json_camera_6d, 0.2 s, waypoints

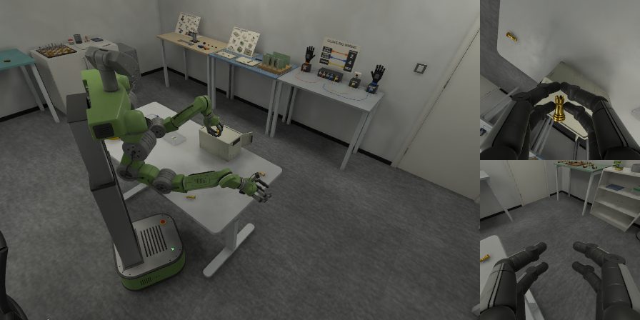R 132 164 1326, 78 33 53, 23 64 -74, 40, tips 18 -28 147, 18 28 146, -18 28 147, -18 -28 146. L -144 -169 1663, 26 60 76, -96 11 24, 0, tips 18 6 146, 18 -7 146, -18 -14 146, -18 14 146. Base. Camera 1202, 6 -76 -64
{"right": {"position": [0.132, 0.164, 1.326], "rotation": [0.576, -0.697, -0.426, 0.228, 0.638, -0.735], "gripper": 0.040, "thumb": [0.018, -0.028, 0.147], "index": [0.018, 0.028, 0.146], "middle": [-0.018, 0.028, 0.147], "ring": [-0.018, -0.028, 0.146]}, "left": {"position": [-0.144, -0.169, 1.663], "rotation": [-0.059, 0.791, -0.609, -0.964, 0.114, 0.241], "gripper": 0.000, "thumb": [0.018, 0.006, 0.146], "index": [0.018, -0.007, 0.146], "middle": [-0.018, -0.014, 0.146], "ring": [-0.018, 0.014, 0.146]}, "base": [0.000, 0.000, 0.000]}

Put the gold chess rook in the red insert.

{"right": {"position": [0.131, 0.164, 1.326], "rotation": [0.576, -0.698, -0.426, 0.228, 0.638, -0.736], "gripper": 0.040, "thumb": [0.018, -0.028, 0.147], "index": [0.018, 0.028, 0.146], "middle": [-0.018, 0.028, 0.147], "ring": [-0.018, -0.028, 0.146]}, "left": {"position": [-0.170, -0.204, 1.701], "rotation": [0.068, 0.804, -0.591, -0.960, 0.214, 0.181], "gripper": 0.000, "thumb": [0.018, 0.004, 0.145], "index": [0.018, -0.003, 0.144], "middle": [-0.018, -0.010, 0.144], "ring": [-0.018, 0.009, 0.144]}, "base": [0.000, 0.000, 0.000]}
